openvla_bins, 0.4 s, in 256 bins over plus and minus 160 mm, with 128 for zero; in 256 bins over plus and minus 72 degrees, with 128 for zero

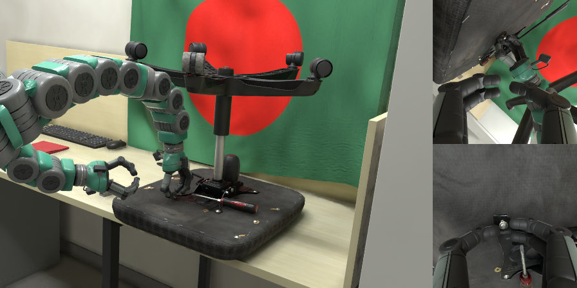R -121 159 1441, 4 94 33, 55 -29 78, 14, tips 0 -16 129, 12 15 131, -12 15 131. L -223 96 1325, 88 7 47, -23 -80 55, 12, tips 0 15 129, 12 -14 130, -12 -14 130. Camera 591, 7 -97 -25

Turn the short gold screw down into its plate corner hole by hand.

127 127 132 125 42 98 28 128 128 128 128 128 128 128 128 128 128 128 128 128 128 128 25 128 128 128 128 128 128 128 128 128
